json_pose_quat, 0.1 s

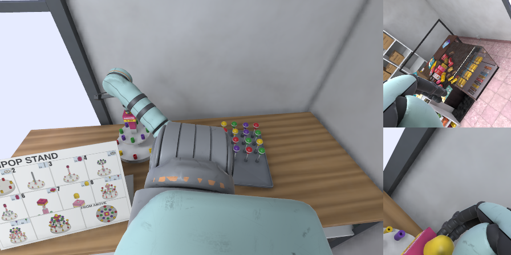R 317 -681 234, 4 0 -100, 21 -98 1, 23, tips 12 20 104, 20 55 105, 6 56 105. L 415 291 606, 0 0 -100, -100 0 0, 81, tips 13 10 103, 18 -89 104, 3 -90 105. Base. Head -85 44. Camera 0 -84 719, 6 -72 -69, -100 -9 0
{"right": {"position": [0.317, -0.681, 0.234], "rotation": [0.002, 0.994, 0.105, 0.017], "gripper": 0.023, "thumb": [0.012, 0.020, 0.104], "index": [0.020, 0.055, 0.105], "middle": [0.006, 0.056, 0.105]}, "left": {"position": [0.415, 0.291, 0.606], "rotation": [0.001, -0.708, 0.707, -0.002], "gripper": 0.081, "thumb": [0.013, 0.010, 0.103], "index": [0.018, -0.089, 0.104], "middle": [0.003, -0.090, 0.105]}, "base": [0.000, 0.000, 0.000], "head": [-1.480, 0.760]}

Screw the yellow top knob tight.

{"right": {"position": [0.318, -0.681, 0.234], "rotation": [0.001, 0.993, -0.121, 0.012], "gripper": 0.008, "thumb": [0.014, 0.034, 0.101], "index": [0.019, 0.050, 0.103], "middle": [0.005, 0.048, 0.102]}, "left": {"position": [0.416, 0.292, 0.606], "rotation": [0.001, -0.707, 0.707, -0.002]}}
